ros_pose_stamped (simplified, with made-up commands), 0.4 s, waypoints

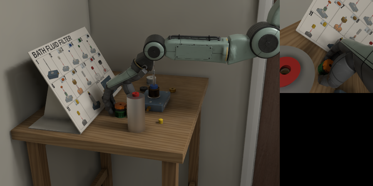R 755 -70 23, 0 0 -100, 95 -30 0, 52, tips 19 21 149, 27 91 150, 5 92 150, -16 90 145. Base. Camera 659 1023 522, 2 -93 -37, -100 -1 -2
pose: {position: {x: 0.7554, y: -0.0702, z: 0.0228}, orientation: {x: -0.807, y: -0.591, z: 0.001, w: 0.000}}
gripper: {position: 0.0517}
thumb: {thumb_x: 0.0192, thumb_y: 0.0206, thumb_z: 0.1486}
index: {index_x: 0.0275, index_y: 0.0910, index_z: 0.1502}
middle: {middle_x: 0.0050, middle_y: 0.0916, middle_z: 0.1503}
ring: {ring_x: -0.0161, ring_y: 0.0902, ring_z: 0.1452}
base: {forward: 0.0000, left: 0.0000, turn_left: 0.000}

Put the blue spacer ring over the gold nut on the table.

pose: {position: {x: 0.7555, y: -0.0701, z: 0.0356}, orientation: {x: -0.804, y: -0.594, z: 0.000, w: 0.000}}
gripper: {position: 0.0527}
thumb: {thumb_x: 0.0194, thumb_y: 0.0196, thumb_z: 0.1487}
index: {index_x: 0.0274, index_y: 0.0915, index_z: 0.1502}
middle: {middle_x: 0.0051, middle_y: 0.0922, middle_z: 0.1503}
ring: {ring_x: -0.0161, ring_y: 0.0925, ring_z: 0.1451}
base: {forward: 0.0001, left: 0.0000, turn_left: 0.000}
